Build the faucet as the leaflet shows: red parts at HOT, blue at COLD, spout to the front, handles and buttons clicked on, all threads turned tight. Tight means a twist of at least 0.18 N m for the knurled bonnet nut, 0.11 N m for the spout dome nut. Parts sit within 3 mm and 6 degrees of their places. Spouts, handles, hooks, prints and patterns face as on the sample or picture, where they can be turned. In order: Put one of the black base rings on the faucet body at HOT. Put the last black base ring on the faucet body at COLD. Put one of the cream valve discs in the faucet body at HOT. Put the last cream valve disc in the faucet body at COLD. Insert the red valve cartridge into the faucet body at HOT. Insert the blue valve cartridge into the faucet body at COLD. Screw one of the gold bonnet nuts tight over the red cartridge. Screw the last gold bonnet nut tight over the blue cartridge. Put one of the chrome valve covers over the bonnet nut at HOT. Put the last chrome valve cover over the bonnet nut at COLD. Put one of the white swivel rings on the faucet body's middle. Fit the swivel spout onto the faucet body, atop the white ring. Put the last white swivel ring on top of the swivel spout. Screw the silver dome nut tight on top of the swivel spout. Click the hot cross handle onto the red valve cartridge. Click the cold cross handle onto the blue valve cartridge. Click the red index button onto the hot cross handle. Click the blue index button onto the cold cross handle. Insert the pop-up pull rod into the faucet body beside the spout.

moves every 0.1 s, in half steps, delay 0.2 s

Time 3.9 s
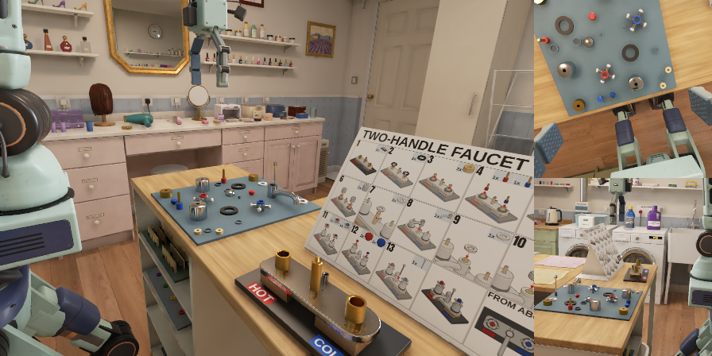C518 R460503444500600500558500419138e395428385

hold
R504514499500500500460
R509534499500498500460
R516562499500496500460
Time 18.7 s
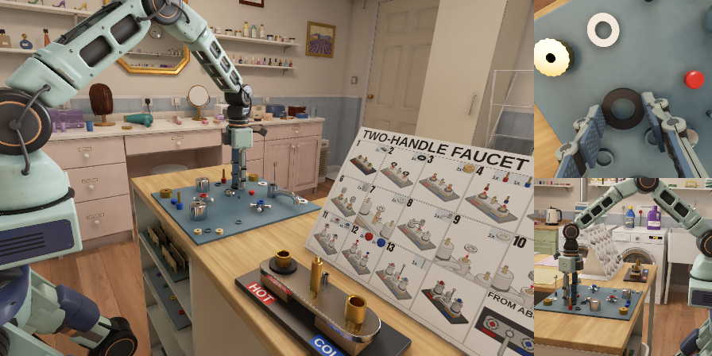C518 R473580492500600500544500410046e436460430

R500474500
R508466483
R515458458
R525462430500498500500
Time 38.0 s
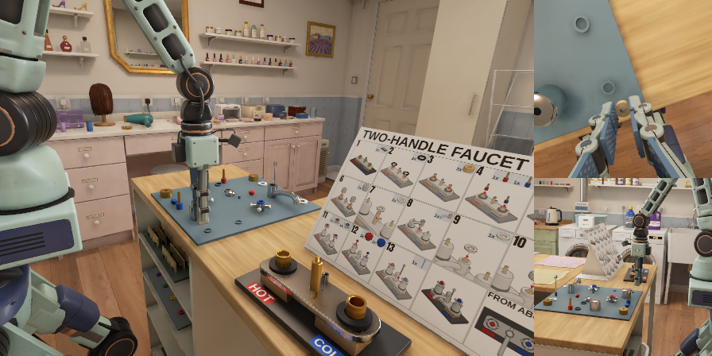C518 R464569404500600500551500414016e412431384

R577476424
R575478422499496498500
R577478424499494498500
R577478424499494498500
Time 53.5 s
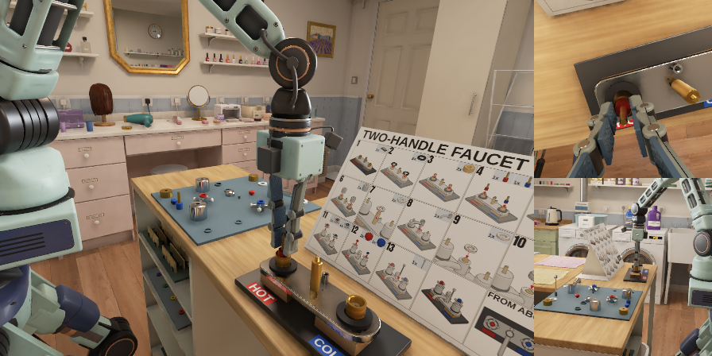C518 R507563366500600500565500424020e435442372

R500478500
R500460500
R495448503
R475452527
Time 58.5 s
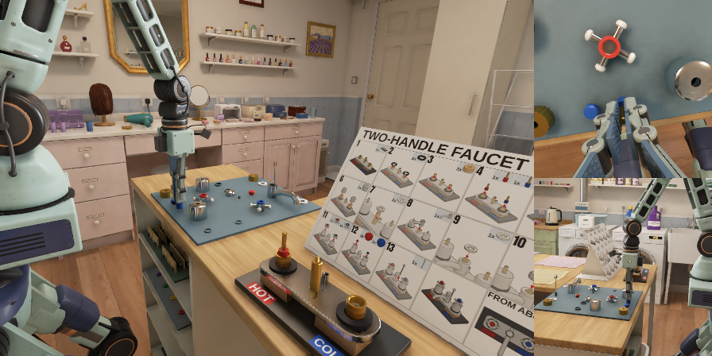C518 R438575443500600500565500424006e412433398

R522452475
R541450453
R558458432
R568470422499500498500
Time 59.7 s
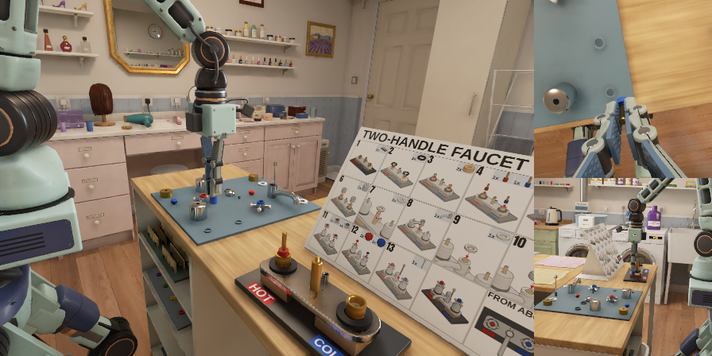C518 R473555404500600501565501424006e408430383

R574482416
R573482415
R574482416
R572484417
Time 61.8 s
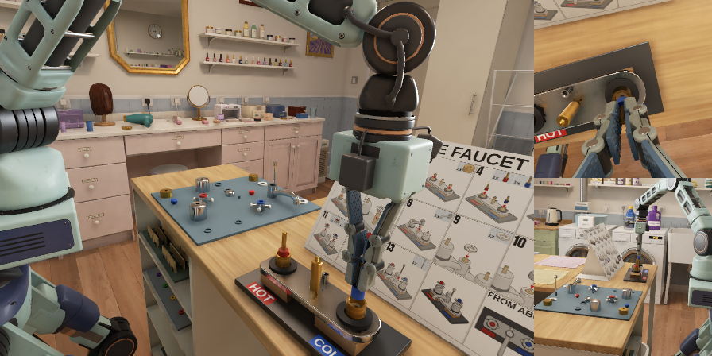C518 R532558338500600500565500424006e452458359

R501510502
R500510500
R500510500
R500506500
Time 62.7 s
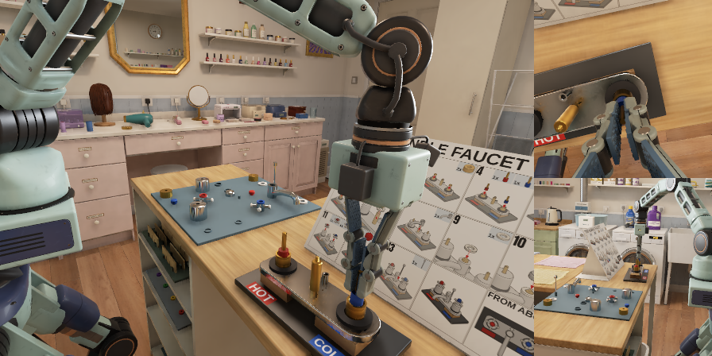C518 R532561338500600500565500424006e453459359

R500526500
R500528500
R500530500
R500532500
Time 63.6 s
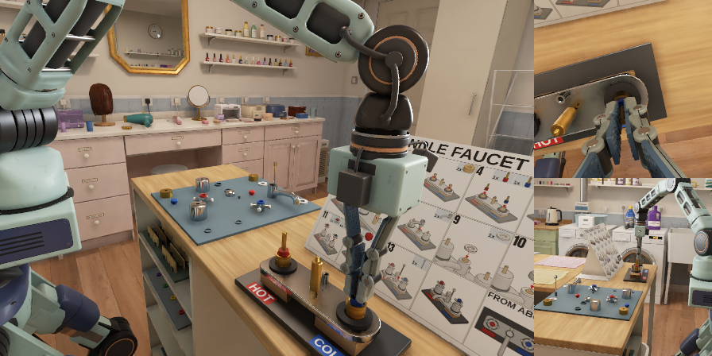C518 R532563338501600500565500424006e453460358

R500500500500500500513
hold
hold
hold
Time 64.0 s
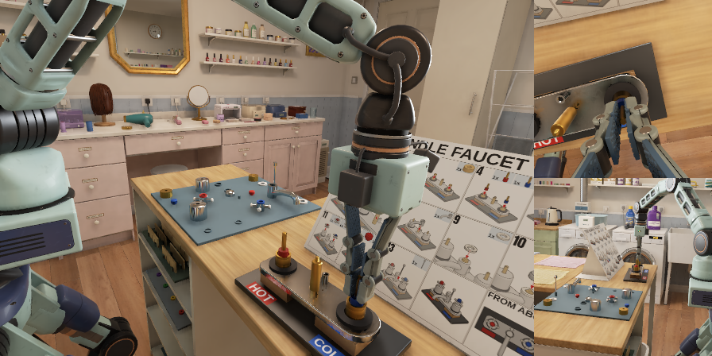C518 R532563338500600500565500424018e453459358

R500498500
R500490500
R500478500
R500460500
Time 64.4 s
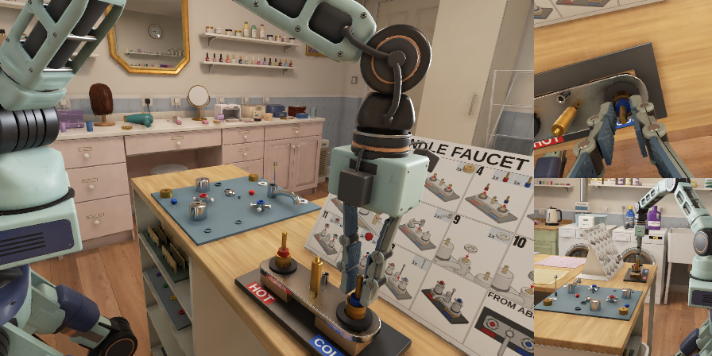C518 R532562338500600500565500424020e453459359

R496448505500500500529
R474450530
R452464557
R437480574
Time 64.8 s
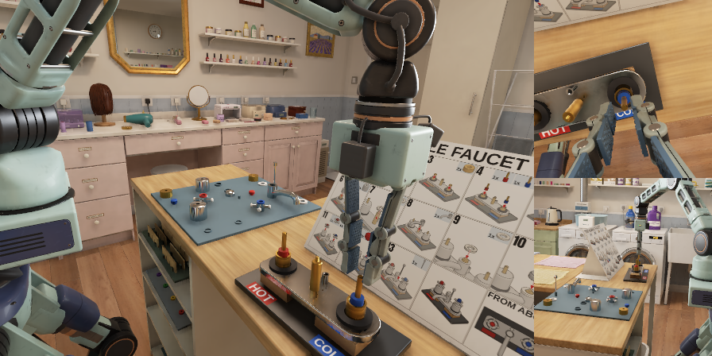C518 R530552341500600500565500424031e448454361

R431496580
R430506581
R429508584
R429508584
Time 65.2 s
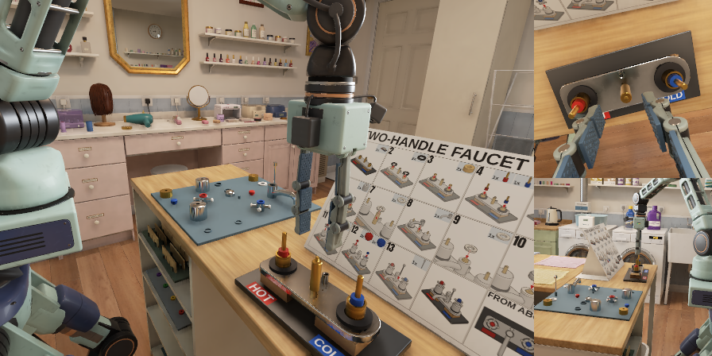C518 R515550358501600500565499424049e436442369

R428508583
R428510583
R429510584
R431512583
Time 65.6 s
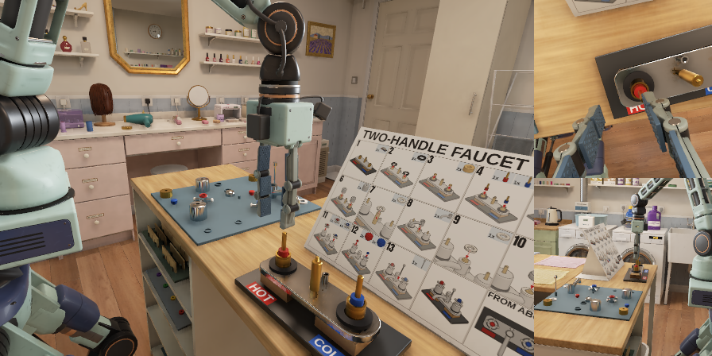C518 R499552376501600500565499424049e424435376

R429514584
R429514584
R430514581
R430514581
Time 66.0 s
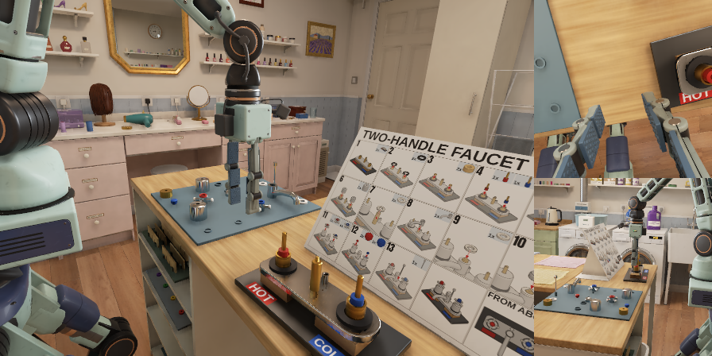C518 R483555394501600499565499424049e414432381

R429514584
R429514584
R429514584
R429514584
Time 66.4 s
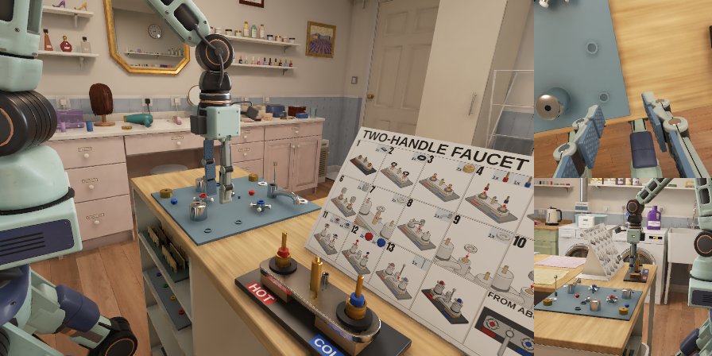C518 R467558412501600499565499424049e407430385

R431516583
R431518583
R431520583
R430520581
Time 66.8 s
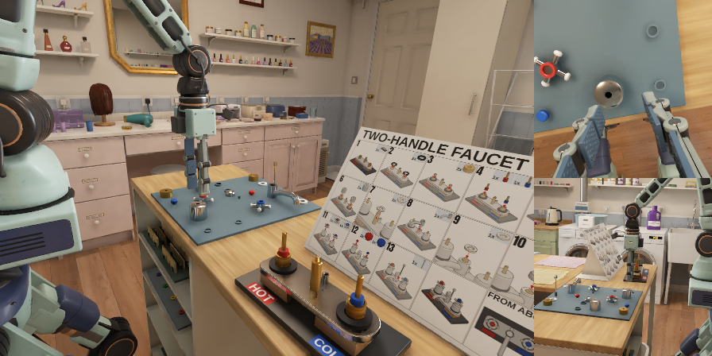C518 R452561431501600499565499424049e405430389

R430522581
R431524583e525510534
R432526582504500502500
R431526580
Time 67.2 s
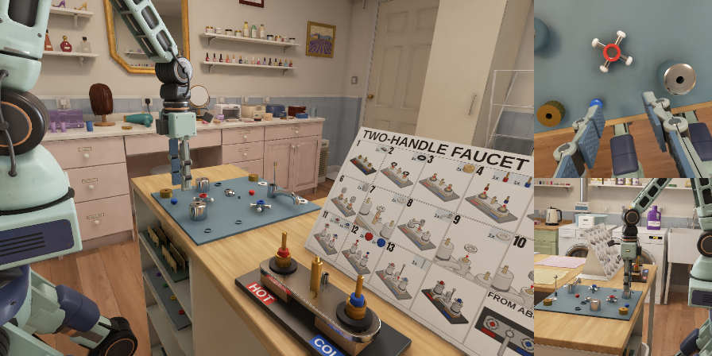C518 R436566448501600499565499424049e408432396

R437524574
R453522556
R474520530
R491510511
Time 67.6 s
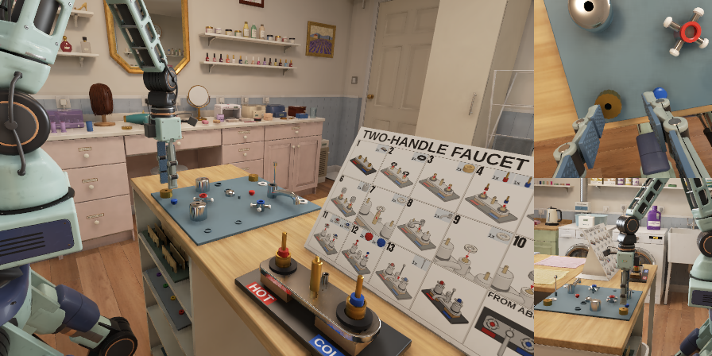C518 R422572464500600499565499424049e411435407

hold
hold
hold
R500516500
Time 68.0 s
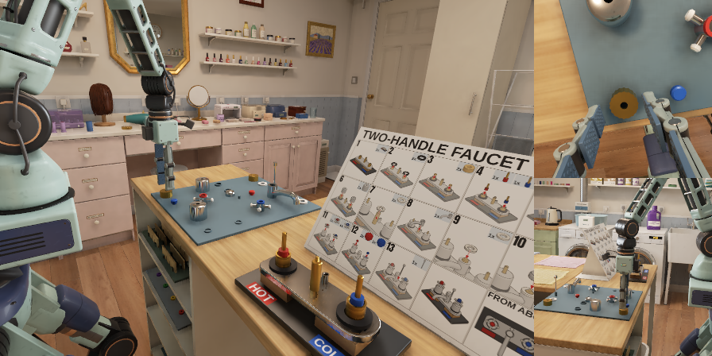C518 R421573465500600500565500424049e412436408

R499530498
R499530498
R499522498
hold
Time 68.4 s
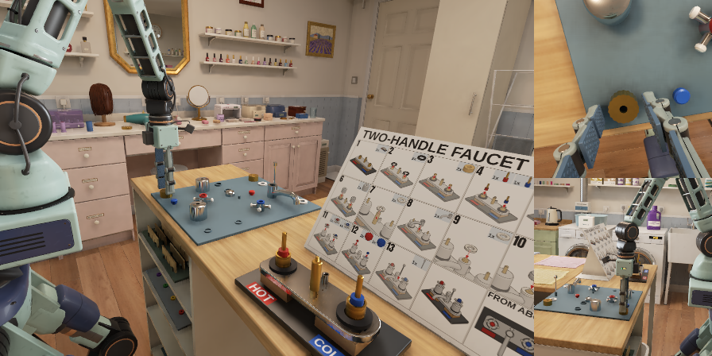C518 R421578465500600500565500424049e414438412

R500504500
hold
hold
R500498500500500500480
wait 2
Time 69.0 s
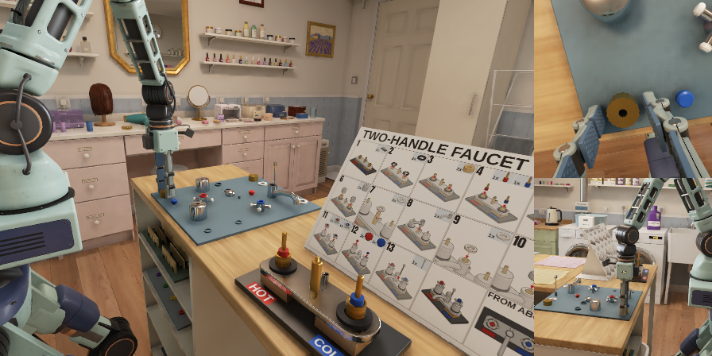C518 R421579465500600500565500424049e414438412

hold
hold
hold
hold
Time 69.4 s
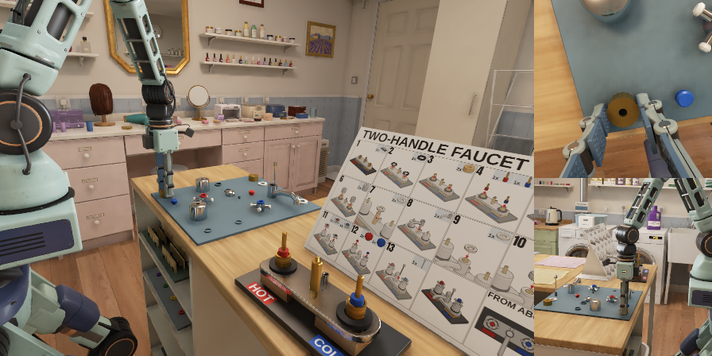C518 R421579465500600500565500424035e414438412

R501496502500500500490
R501488502
R500478500
R502470496
R517460482
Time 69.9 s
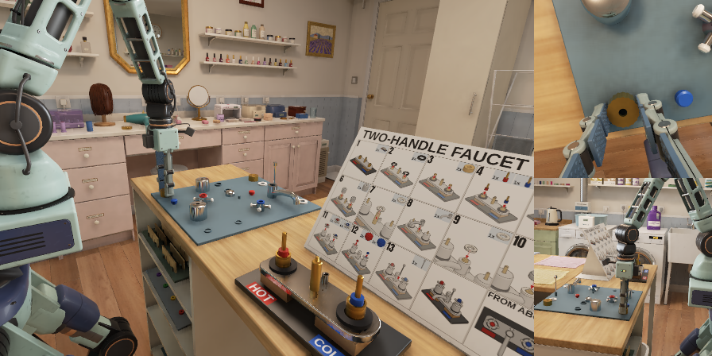C518 R421577465500600500565500424034e413437411

R533456463
R550460442
R560468428
R565474422
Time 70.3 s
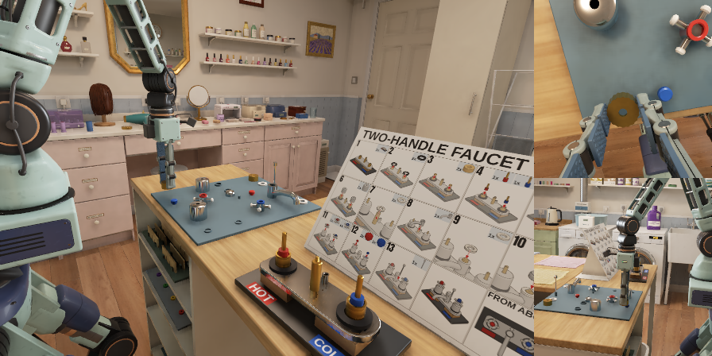C518 R426569459500600501565501424034e409433400

R567476421
R567478421
R569478420
R569478420
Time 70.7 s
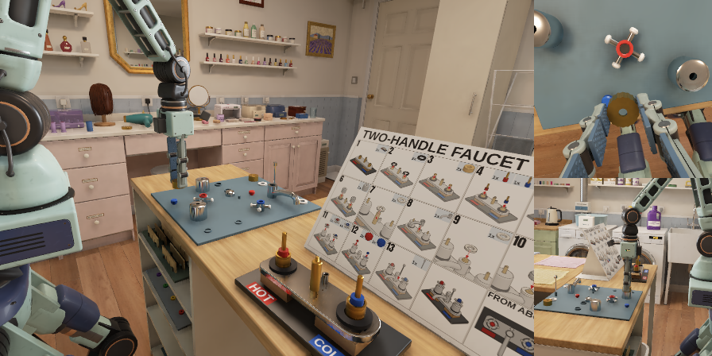C518 R441563442499600501565501424034e405430391

R568478422
R568478422
R570478421
R567480421
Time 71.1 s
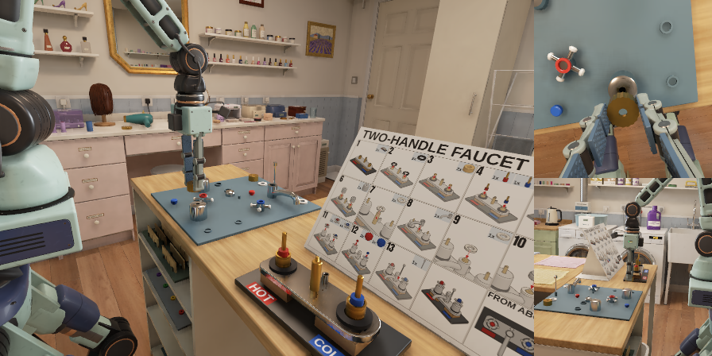C518 R456558425499600501565502424034e403429386

R567480421496500498500
R567480421
R569482420
R570484421
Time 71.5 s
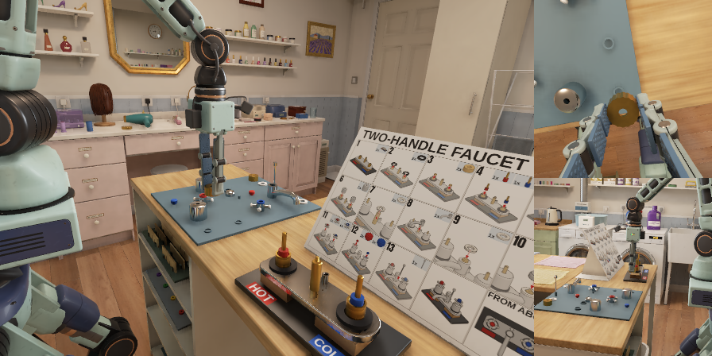C518 R471554408500600500565501424034e407430383

R569486420
R569490420
R569494420
R569496420
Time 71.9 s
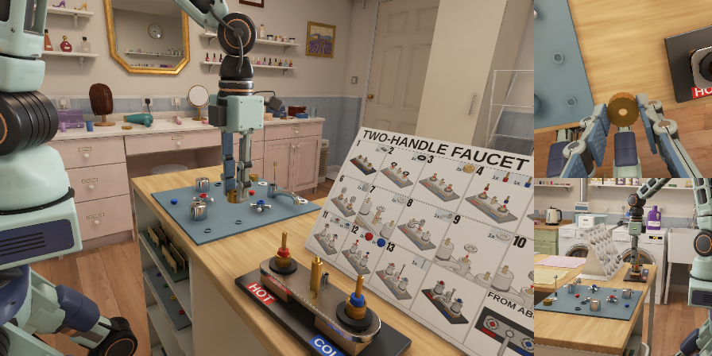C518 R487550390499600500565501424034e415432380

R570498421e552522470
R563504429
R552512438
R530524465
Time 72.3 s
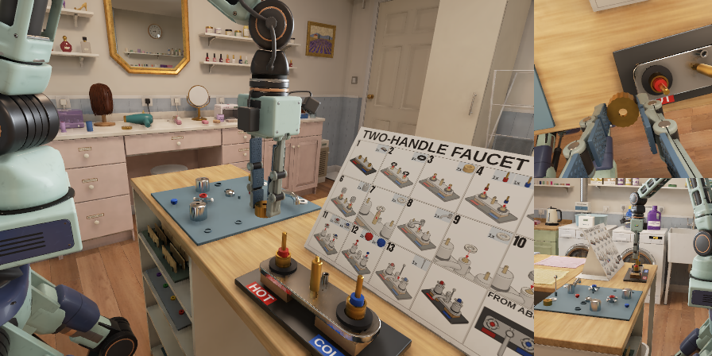C518 R502550373499600500565501424034e427437374

R511530488
R500520500
hold
hold
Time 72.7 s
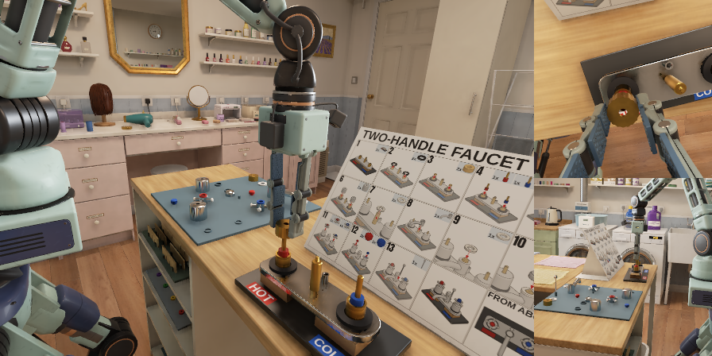C518 R508555367500600500565500424034e432440372

hold
R500502500
R499504498
R499508498
R499510498
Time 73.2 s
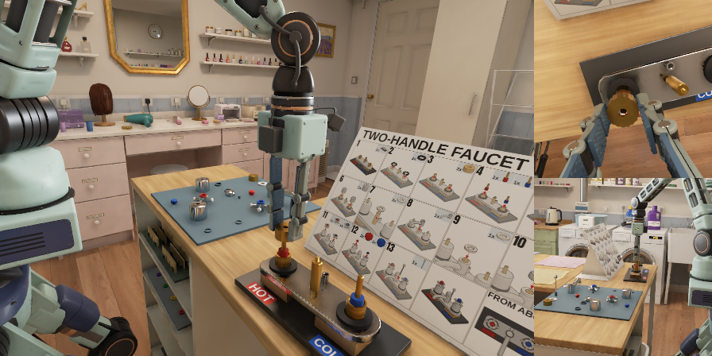C518 R508555367500600500565500424034e432440372

R500510500
R500510500
R500510500
R500510500
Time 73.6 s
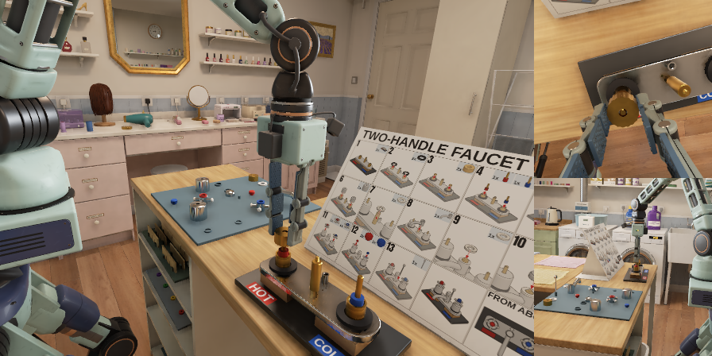C518 R507558366500600500565500424034e433441372

R500510500
R500510500
R500510500
R500510500
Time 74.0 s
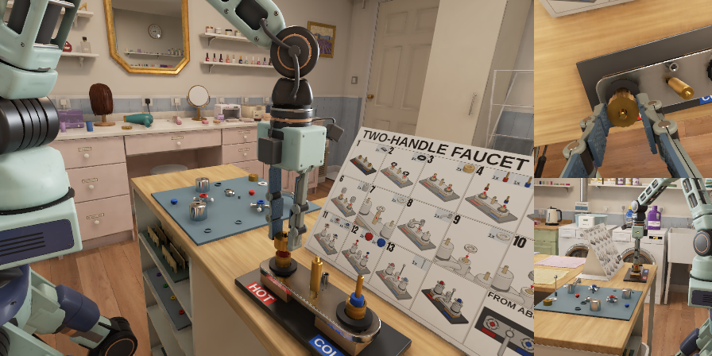C518 R507560366500600500565500424034e434441371

R500510500
R500510500
R500508500
R500508500
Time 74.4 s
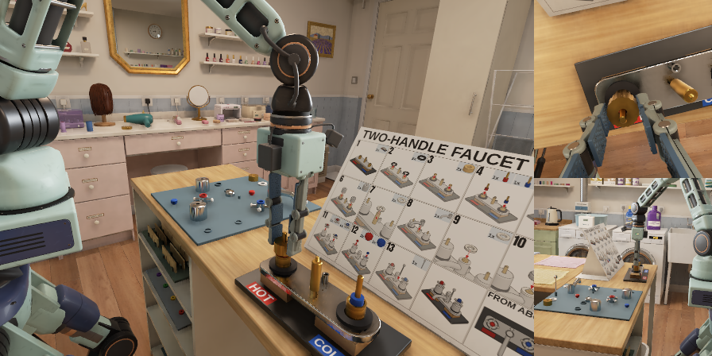C518 R507562366500600500565500424034e436442371

R500508500
R500500500
hold
hold
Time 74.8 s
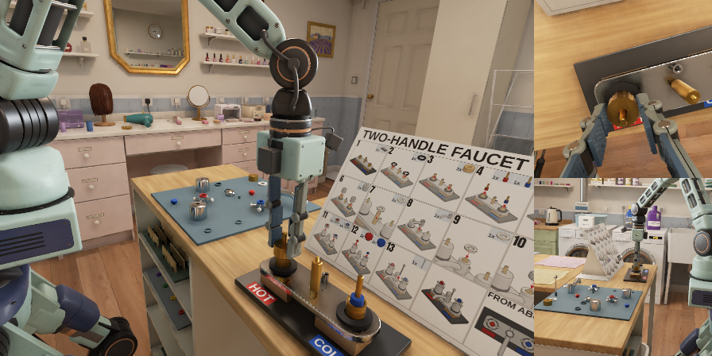C518 R507563366500600500565500424034e436442371

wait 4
R500502500
R499502498
R499504498
hold
R502504499
hold
R501504502
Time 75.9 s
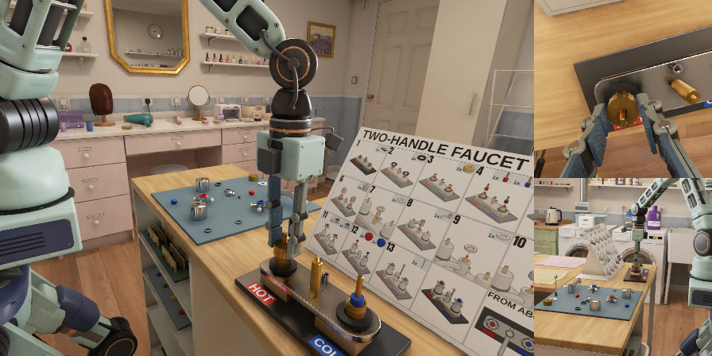C518 R507563366500600500565500424034e436442371

hold
hold
R498504501
hold
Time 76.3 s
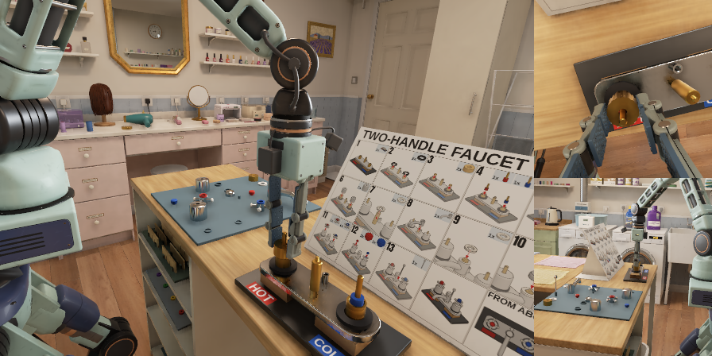C518 R507563366500600500565500424034e436442371

R497504499
hold
R500504500
R500506500
R500508500
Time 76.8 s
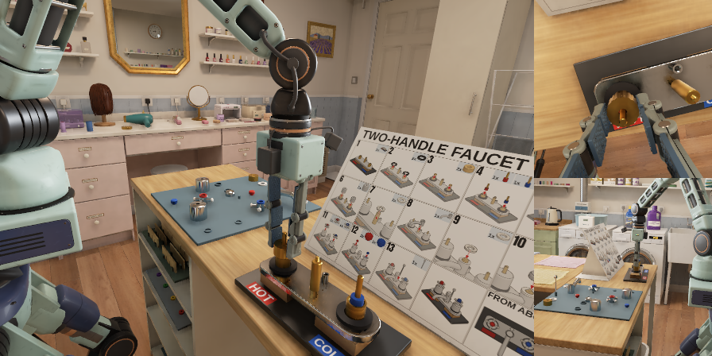C518 R507563366500600500565500424034e436442371

R500510500
R500512500
R500500500
hold
hold
